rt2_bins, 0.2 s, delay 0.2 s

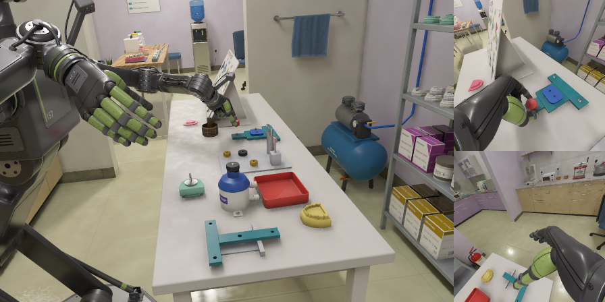R 418 -345 328, 73 18 -66, 24 -97 0, 96, tips 15 -12 123, 21 106 124, 4 106 125, -13 107 122, -28 104 102. L 587 315 76, 46 -4 -89, -9 -100 -1, 13, tips 16 -27 124, 15 -64 125, 6 -45 64, -10 -42 57, -22 -42 52. Base. Camera 540 -893 497, 1 91 -41, 100 -3 -6

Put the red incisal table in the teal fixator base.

0 128 128 128 128 128 128 0 128 128 128 128 128 128 128 128 128 128 128 128 128 128 128 128 129 119 128 129 128 255 128 128 128 128 128 128 128 128 128 128 128 128 128 128 128 128 128 128
